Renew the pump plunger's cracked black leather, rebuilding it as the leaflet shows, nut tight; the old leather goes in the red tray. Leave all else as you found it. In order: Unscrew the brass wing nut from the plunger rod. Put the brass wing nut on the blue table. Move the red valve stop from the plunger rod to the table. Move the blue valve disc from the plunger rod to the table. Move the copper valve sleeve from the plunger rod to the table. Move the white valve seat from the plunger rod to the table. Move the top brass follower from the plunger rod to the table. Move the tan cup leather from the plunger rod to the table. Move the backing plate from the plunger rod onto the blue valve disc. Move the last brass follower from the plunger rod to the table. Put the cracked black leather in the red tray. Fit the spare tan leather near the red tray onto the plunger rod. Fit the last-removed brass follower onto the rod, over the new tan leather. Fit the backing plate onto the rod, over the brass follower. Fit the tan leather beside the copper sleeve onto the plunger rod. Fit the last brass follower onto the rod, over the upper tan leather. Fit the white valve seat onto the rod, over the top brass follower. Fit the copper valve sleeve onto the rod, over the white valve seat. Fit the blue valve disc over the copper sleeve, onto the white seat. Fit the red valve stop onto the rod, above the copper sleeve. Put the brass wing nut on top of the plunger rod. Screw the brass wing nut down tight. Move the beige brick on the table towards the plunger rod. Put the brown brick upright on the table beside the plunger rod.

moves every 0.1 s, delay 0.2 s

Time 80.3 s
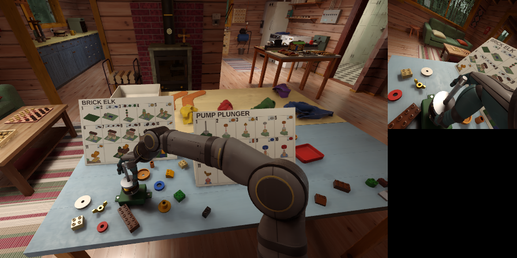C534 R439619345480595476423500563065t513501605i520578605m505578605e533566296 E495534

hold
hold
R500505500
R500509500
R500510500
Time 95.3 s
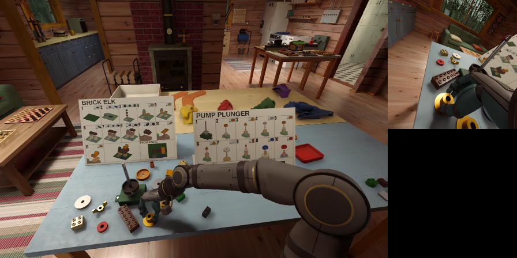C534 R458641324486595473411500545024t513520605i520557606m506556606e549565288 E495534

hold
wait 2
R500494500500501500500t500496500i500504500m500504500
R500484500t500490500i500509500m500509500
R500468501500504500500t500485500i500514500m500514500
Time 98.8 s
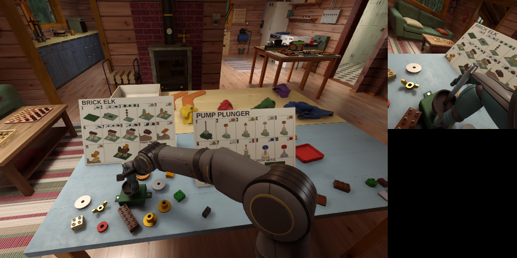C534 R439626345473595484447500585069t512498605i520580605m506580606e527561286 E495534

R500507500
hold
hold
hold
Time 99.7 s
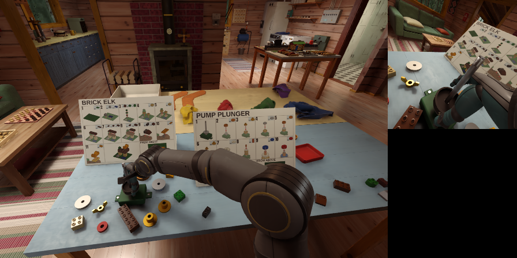C534 R438629345474595484447500585066t512499605i520577606m506578606e527561287 E495534

Rt500503500i500496500m500495500
Rt500503500i500495500m500495500
Rt500503500m500495500
Rt500499500i500501500m500499500
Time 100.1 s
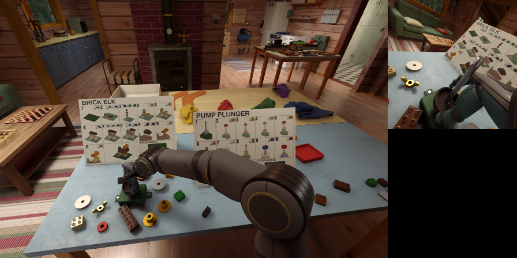C534 R438629345474595484447500585057t513504605i520573606m506573606e527561287 E495534

R501500500t500503500i500499500m500498499
Rt500508500i500497500m499496499
Rt501511500i499495500m499494499
R501498500
R501489500t500510500i499494500m500493499
R501477500
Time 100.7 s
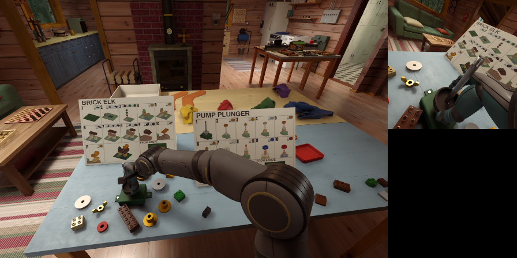C534 R439629345473595484447500585052t513506605i520571605m505571605e527561287 E495534

R501462500
R501451500
R501443500
R501440500
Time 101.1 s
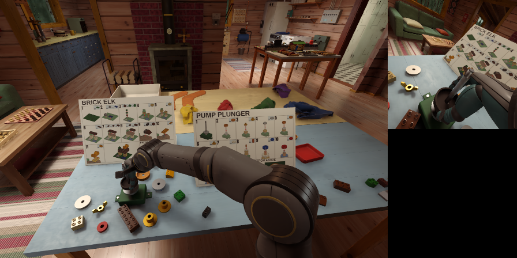C534 R439619345473595484447500585050t513507605i519570606m505570605e528560284 E495534

R501440500
R502439500500501500500
R507438499500504500500
R516439498500508500500
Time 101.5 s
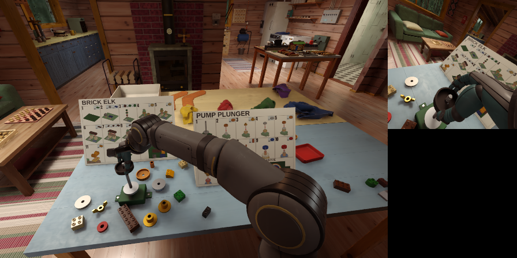C534 R439602345474595484447500585050t513507605i519570606m505570605e528559282 E495534

R534454495500511500500
R551475492500512499500
R562500491500512499500
R565517491499513499500
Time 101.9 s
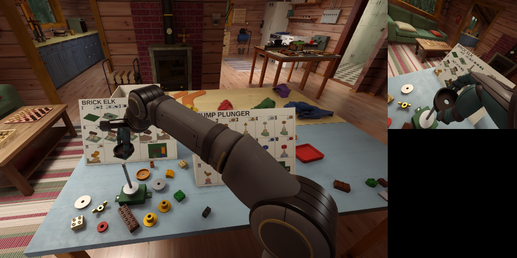C534 R447583344472595487456499590050t512507605i519569606m505570605e527556272 E495534

R566525491500513500500
R567526491500513501500e482509442
R567525491500513501500
R567526491500513500500
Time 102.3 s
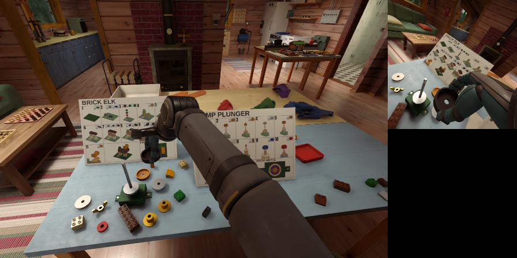C534 R466589341471595490468500595050t512507605i519569606m505570605e523556253 E495534

R566527491499513500500
R565528491499513499500t499509499i500495499
R562527491499512499500
R557524492500511499500
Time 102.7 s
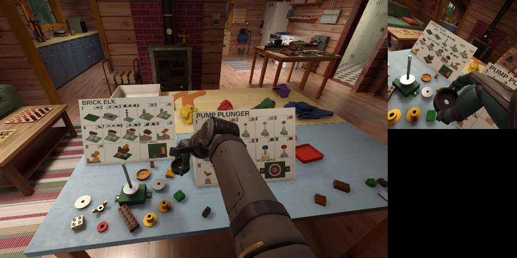C534 R488597338469595495482499598050t512507605i519569606m505570605e519559239 E495534

R545520494500509499500
R531515496499507499500
R517509498
hold
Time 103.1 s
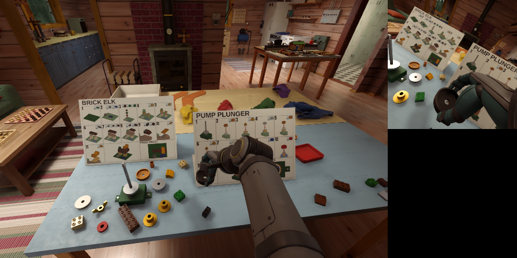C534 R505605335469595499494499600050t511506604i520569605m505569605e519562232 E495534

hold
R501500501
hold
Rt501510499i500497500
B501498500
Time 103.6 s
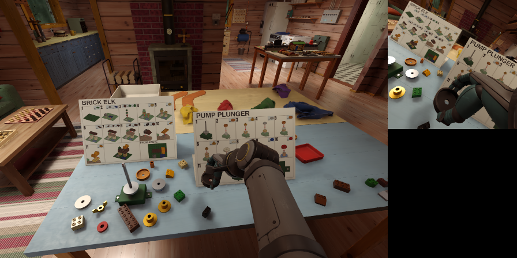C534 R508606335469595499496500600050t511506604i520569605m505569605e518563231 E495534

B502490500
B504479500
B507467500
B509458500
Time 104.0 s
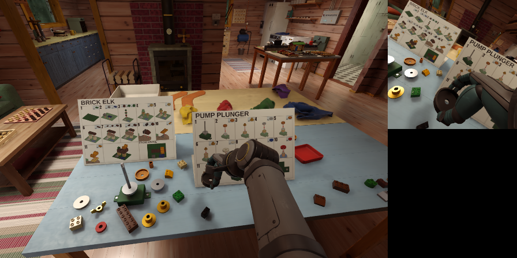C534 R510606335470595499496500600050t512507604i520569605m505569605e519562232 E495534

B511449500
B512442500
B513437500
B514434500
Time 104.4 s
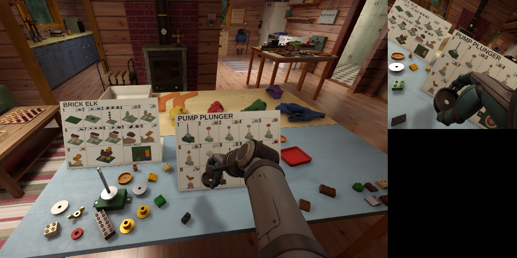C534 R519603338470595498495500600050t512507604i520569605m505569605e531559235 E495534

B514433500
B514434501
Rt502510500 B513437501
B512442500
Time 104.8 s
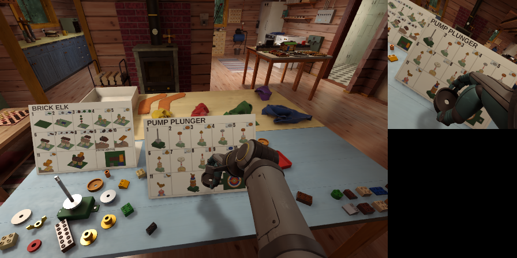C534 R517603338470595498494500600050t512507604i520569605m505569605e526559234 E495534

B511448500
B509456500
B507466500
B505477500
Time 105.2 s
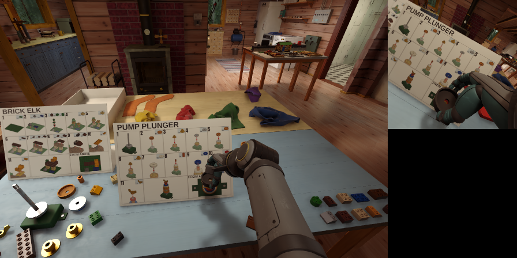C535 R515605337469595499497500600050t513507604i520569605m505569605e522561233 E495534

B503488500
hold
hold
Rt499510500i499496500
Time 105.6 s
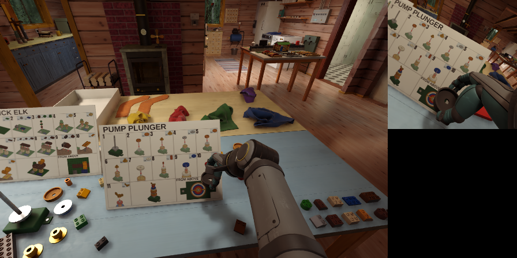C534 R513602336469595499496500600050t513507604i520569605m505569605e524558233 E495534

hold
hold
R501498501
R505492502500502500500
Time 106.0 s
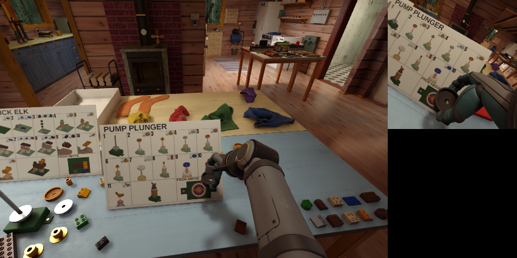C534 R514602336469595499496500600050t512507605i519569605m505569605e524558233 E495534

R512486504500505500500
R529491511500509500500
R546502517500512500500
R558513525500514500500
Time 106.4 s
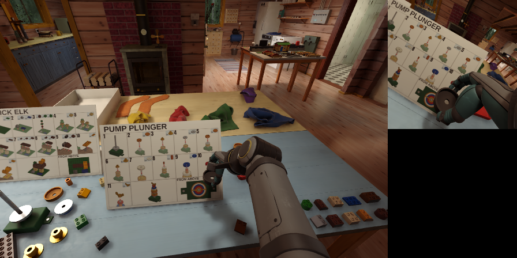C534 R516599337469595500499500600050t512507605i519569605m505569605e524558233 E495534

R561518530500515500500
R559520535500516500500
R556521540500516500500
R552521546500516500500
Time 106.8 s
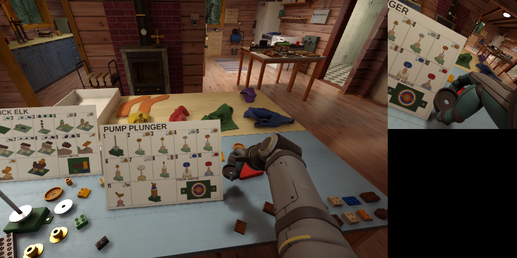C534 R534603345469595504515500599050t512507605i519569605m505569605e525555240 E495534

R547521551500516499500
R541521555500516500500
R535521557501515500500
R528526553501515500500
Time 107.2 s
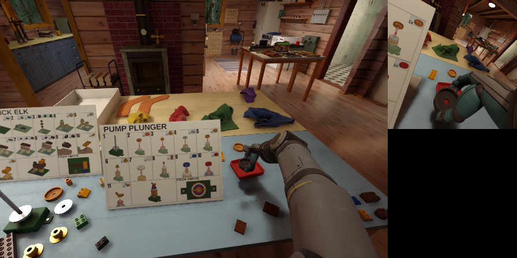C534 R550610360471595509532501595050t512507605i519569605m505569605e532551255 E495534

R520532545501514500500
R511532530501510500500
R505526516501507499500
R501516506
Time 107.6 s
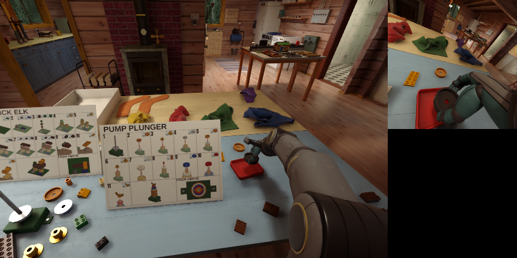C534 R560619376472595513547501588050t512507605i519569605m505569605e542552272 E495534

hold
hold
hold
hold
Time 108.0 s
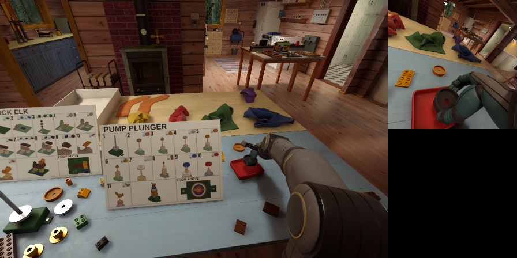C534 R560624379474595515551500586050t512507605i519569605m505569605e544553277 E495534

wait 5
R499505503
R498512506
R498521507
R498526506
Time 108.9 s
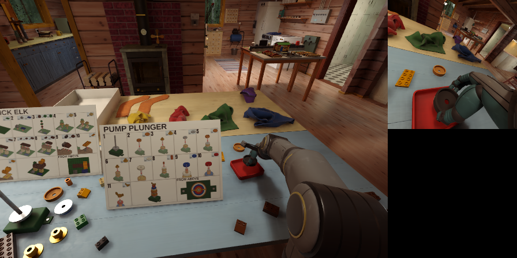C534 R560625379474595515551500586050t512507605i519569605m505569605e544553277 E495534

R499527504
R500525502
R500520501
R500514500
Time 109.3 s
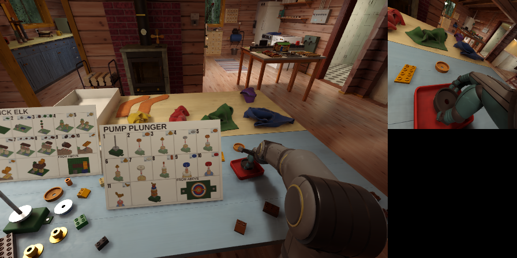C534 R559633381474595515551500586050t512507605i519569605m505569605e546554281 E495534

R500508500
hold
hold
hold
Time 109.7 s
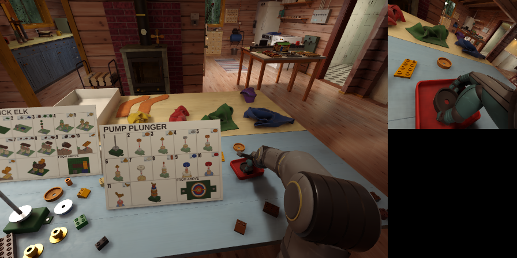C534 R559638381474595515551500586050t512507605i519569605m505569605e547555283 E495534

Rt500507500i500497500m500496500
Rt500502500i500499500m500499500
Rt500499500i500501500m500501500
Rt500499500i500501500m500501500
Rt500498500i500502500m500502500
Rt500498500i500503500m500502500
Rt500495500i500507500m500507500
hold
Rt501498500
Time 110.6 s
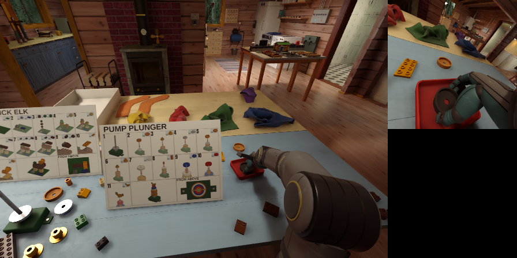C534 R559638381474595515551500586056t512503605i520572605m505572605e547555283 E495534

hold
R500499500t501498500i500503500m500503500
R500490500t500498500
R501479503
R501468516500503500500
